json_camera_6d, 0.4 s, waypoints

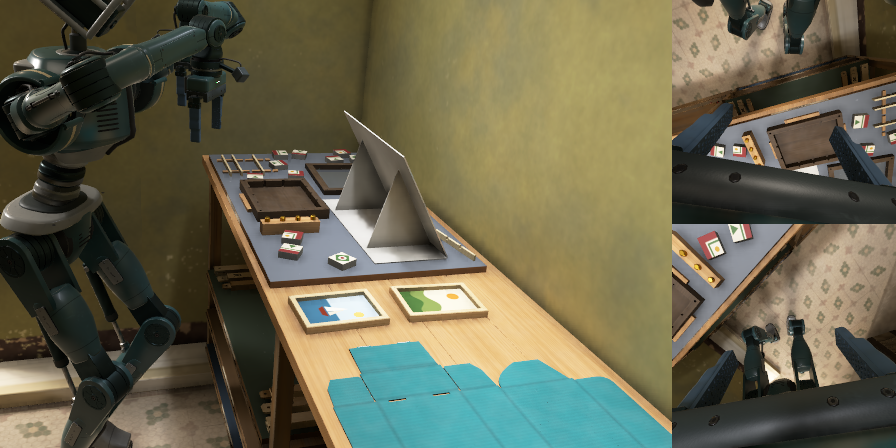R -282 -206 1514, -8 92 38, -20 36 -91, 110. L -364 -322 1754, -8 92 38, 20 -36 91, 110. Base. Camera 1590, 8 -92 -38
{"right": {"position": [-0.282, -0.206, 1.514], "rotation": [0.975, 0.152, -0.159, -0.205, 0.362, -0.909], "gripper": 0.110}, "left": {"position": [-0.364, -0.322, 1.754], "rotation": [-0.976, -0.153, 0.156, 0.202, -0.360, 0.911], "gripper": 0.110}, "base": [0.000, 0.000, 0.000]}

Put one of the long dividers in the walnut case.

{"right": {"position": [-0.282, -0.205, 1.513], "rotation": [0.975, 0.153, -0.159, -0.205, 0.362, -0.910], "gripper": 0.110}, "left": {"position": [-0.364, -0.322, 1.754], "rotation": [-0.976, -0.153, 0.156, 0.202, -0.360, 0.911], "gripper": 0.110}, "base": [0.023, 0.037, -0.240]}
